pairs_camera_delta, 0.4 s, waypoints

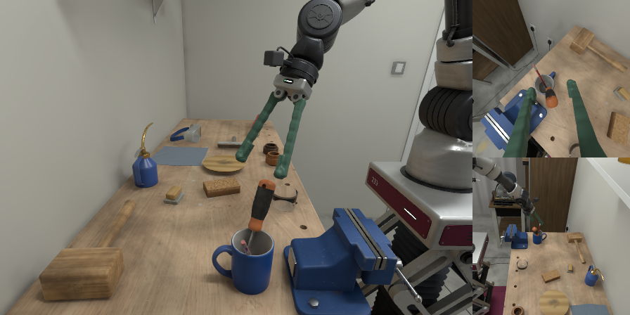R 45 9 463, -39 92 2, -78 -34 53, 68. Camera 413, 2 -93 -37

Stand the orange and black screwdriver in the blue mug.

position x=-18 y=-43 z=-25 rotation rx=-7.6 ry=-3.7 rz=+9.3 grip=+22
